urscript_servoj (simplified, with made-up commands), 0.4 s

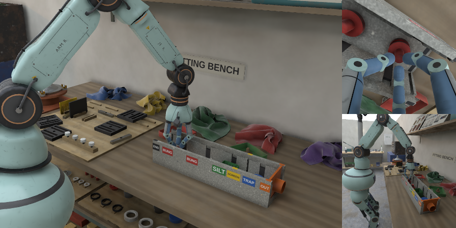R joints 28 31 106 4 38 -122, 418 -232 74, 0 0 -100, 0 100 0, 14, tips 0 -16 146, 13 8 147, -13 7 147. Torso joints 305. Base. Camera -472 -834 616, 76 54 -37, 59 -81 2
servoj([0.4966, 0.5373, 1.8562, 0.0744, 0.6643, -2.1266])
rq_move(229)
set_thumb([0.000, -0.016, 0.146])
set_index([0.013, 0.008, 0.147])
set_middle([-0.013, 0.007, 0.147])
set_torso([0.305])
set_base([0.000, 0.000, 0.0000])

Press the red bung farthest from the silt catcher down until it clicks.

rq_move(255)
set_thumb([0.000, -0.008, 0.147])
set_index([0.005, 0.003, 0.147])
set_middle([-0.005, 0.003, 0.147])
